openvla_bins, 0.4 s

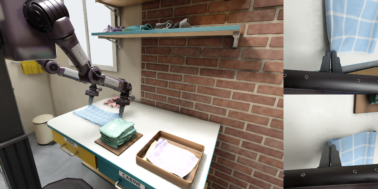R -158 149 1088, -19 98 4, -52 -7 -85, 2. L -457 81 1280, -19 98 4, -53 -7 -85, 2. Base. Camera 530, 1 -95 -32

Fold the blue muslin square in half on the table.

130 136 134 128 128 129 0 130 136 135 128 128 129 0 128 128 128
